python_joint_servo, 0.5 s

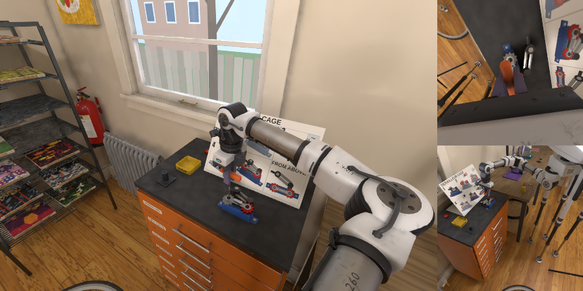R joints 63 101 -84 98 -78 94 -6, 742 -115 145, 1 1 -100, 68 -74 0, 15. Torso joints 687. Base. Head -8 33. Camera 258 -12 594, 83 -12 -55, -14 -99 0
arm.servo_j([1.105, 1.756, -1.461, 1.717, -1.370, 1.639, -0.113])
arm.gripper.move(0.015)
torso.move(0.687)
base.move(0.000, 0.000, 0.000)
head.move(-0.138, 0.577)

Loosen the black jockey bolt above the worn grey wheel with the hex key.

arm.servo_j([1.102, 1.701, -1.413, 1.729, -1.419, 1.699, -1.284])
arm.gripper.move(0.000)
